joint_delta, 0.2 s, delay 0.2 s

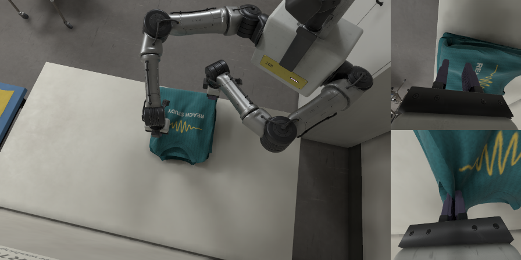R joints 104 42 -122 89 101 -68 13, 579 -282 124, 0 -1 -100, -49 87 -1, 4. L joints 93 -14 -95 98 92 -84 51, 303 -197 166, 0 1 -100, 88 48 0, 30. Torso joints 278. Base. Camera 787 30 1138, -29 -18 -94, -60 80 3

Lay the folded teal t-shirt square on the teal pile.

R506494495516485500525496 B500500500
